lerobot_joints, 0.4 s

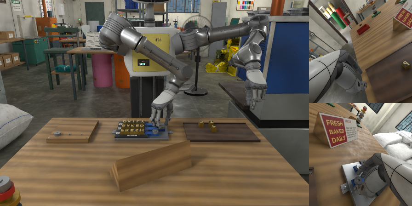R joints 103 19 -107 87 -96 89 -33, 561 -8 42, 1 -2 -100, 51 -86 2, 30, tips 15 28 134, 26 73 136, 7 74 135, -11 43 71. L joints 81 91 -97 126 51 -43 68, 604 372 132, 0 -1 -100, -100 9 0, 14, tips 15 -29 134, 16 -73 136, 7 -47 80, -11 -43 71. Torso joints 654. Base. Camera 1478 -184 478, -93 14 -34, 15 99 0
{"right_j1.pos": 102.9, "right_j2.pos": 19.3, "right_j3.pos": -106.8, "right_j4.pos": 86.9, "right_j5.pos": -96.4, "right_j6.pos": 88.6, "right_j7.pos": -33.4, "right_grip.pos": 28, "right_thumb_x.pos": 14.9, "right_thumb_y.pos": 27.9, "right_thumb_z.pos": 133.8, "right_index_x.pos": 25.6, "right_index_y.pos": 73.3, "right_index_z.pos": 135.7, "right_middle_x.pos": 6.8, "right_middle_y.pos": 73.9, "right_middle_z.pos": 135.2, "right_ring_x.pos": -10.8, "right_ring_y.pos": 43.4, "right_ring_z.pos": 71.3, "left_j1.pos": 80.9, "left_j2.pos": 91.1, "left_j3.pos": -97.4, "left_j4.pos": 125.9, "left_j5.pos": 51.2, "left_j6.pos": -43.1, "left_j7.pos": 68.1, "left_grip.pos": 14, "left_thumb_x.pos": 15.1, "left_thumb_y.pos": -29.4, "left_thumb_z.pos": 134.2, "left_index_x.pos": 16.2, "left_index_y.pos": -72.6, "left_index_z.pos": 135.9, "left_middle_x.pos": 7.0, "left_middle_y.pos": -46.6, "left_middle_z.pos": 80.1, "left_ring_x.pos": -10.5, "left_ring_y.pos": -43.5, "left_ring_z.pos": 71.4, "t1.pos": 654.1, "forward.pos": 0.0, "left.pos": 0.0, "turn_left.pos": 0.0}

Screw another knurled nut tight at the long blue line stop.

{"right_j1.pos": 107.0, "right_j2.pos": 29.2, "right_j3.pos": -111.1, "right_j4.pos": 106.9, "right_j5.pos": -121.1, "right_j6.pos": 64.6, "right_j7.pos": -59.5, "right_grip.pos": 29, "right_thumb_x.pos": 15.2, "right_thumb_y.pos": 28.2, "right_thumb_z.pos": 133.9, "right_index_x.pos": 26.1, "right_index_y.pos": 73.2, "right_index_z.pos": 135.6, "right_middle_x.pos": 6.8, "right_middle_y.pos": 73.5, "right_middle_z.pos": 135.2, "right_ring_x.pos": -10.8, "right_ring_y.pos": 43.4, "right_ring_z.pos": 71.4, "left_j1.pos": 80.8, "left_j2.pos": 91.1, "left_j3.pos": -97.4, "left_j4.pos": 125.8, "left_j5.pos": 51.0, "left_j6.pos": -43.1, "left_j7.pos": 68.2, "left_grip.pos": 14, "left_thumb_x.pos": 14.9, "left_thumb_y.pos": -29.5, "left_thumb_z.pos": 134.2, "left_index_x.pos": 16.0, "left_index_y.pos": -72.4, "left_index_z.pos": 135.9, "left_middle_x.pos": 6.9, "left_middle_y.pos": -46.6, "left_middle_z.pos": 80.2, "left_ring_x.pos": -10.5, "left_ring_y.pos": -43.5, "left_ring_z.pos": 71.5, "t1.pos": 655.0, "forward.pos": 0.0, "left.pos": 0.0, "turn_left.pos": 0.0}
